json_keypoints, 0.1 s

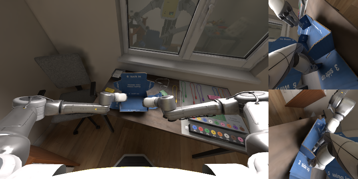R 531 -114 74, 54 -15 -83, 12 99 -10, 18, tips 15 26 134, 16 75 135, 7 47 80, -11 43 71. L 610 108 41, 62 14 -77, -11 99 9, 0, tips 17 -42 135, 18 -55 135, 7 -48 68, -11 -47 60. Base. Head 0 49. Camera 132 0 706, 66 0 -75, 0 -100 0
{"right": {"points": [466.3, -95.7, 173.5, 528.7, -132.7, 76.0, 533.4, -94.7, 72.1], "thumb": [14.6, 26.2, 133.9], "index": [16.3, 74.5, 135.3], "middle": [6.8, 47.1, 80.0], "ring": [-10.8, 43.1, 70.8]}, "left": {"points": [535.4, 90.3, 133.7, 608.6, 117.5, 42.0, 610.9, 97.7, 40.1], "thumb": [17.1, -41.8, 134.5], "index": [18.1, -54.6, 135.4], "middle": [7.1, -48.5, 67.9], "ring": [-10.7, -46.6, 60.4]}, "base": [0.0, 0.0, 0.000], "head": [-0.001, 0.849]}

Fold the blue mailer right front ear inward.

{"right": {"points": [468.5, -95.6, 166.2, 531.8, -132.8, 69.4, 536.6, -94.8, 65.6], "thumb": [14.5, 26.4, 133.8], "index": [16.0, 74.6, 135.3], "middle": [6.7, 47.1, 80.2], "ring": [-10.9, 43.1, 70.9]}, "left": {"points": [536.9, 90.9, 129.5, 609.5, 118.5, 37.5, 611.8, 98.7, 35.5], "thumb": [22.1, -73.8, 119.5], "index": [24.1, -26.5, 121.4], "middle": [7.1, -48.5, 67.8], "ring": [-10.7, -46.7, 60.4]}, "head": [0.001, 0.849]}
